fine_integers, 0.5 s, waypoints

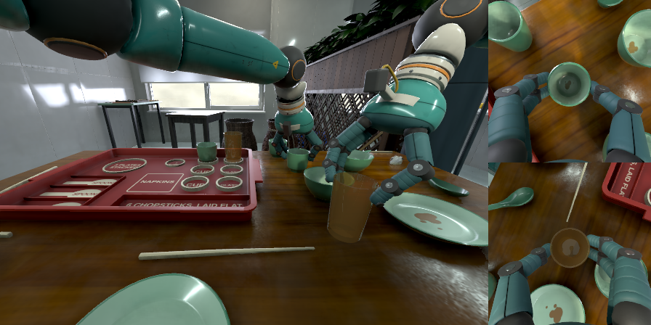R 427 -162 836, -21 45 -87, 91 41 0, 48, tips 0 -33 145, 12 32 146, -12 32 146. L 675 -149 800, 41 -30 -86, -58 -82 0, 53, tips 0 35 145, 12 -36 146, -12 -34 146. Base. Head 0 21. Camera 190 0 958, 94 0 -35, 0 -100 0
42742,-16161,83604,-14497,-22484,-3818,4808,0,-3286,14509,1151,3219,14647,-1152,3245,14650,67503,-14882,80050,27488,-8728,7444,5313,0,3526,14528,1152,-3589,14634,-1151,-3405,14635,0,0,0,-16,3592

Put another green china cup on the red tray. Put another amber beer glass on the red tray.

42774,-16273,85690,-14503,-22482,-3815,3178,0,-1161,13889,1151,1456,14230,-1151,1395,14237,67356,-12746,85884,27555,-8608,7456,3606,0,970,13761,1151,-1255,14121,-1151,-1436,14220,4,0,-1,-26,3592
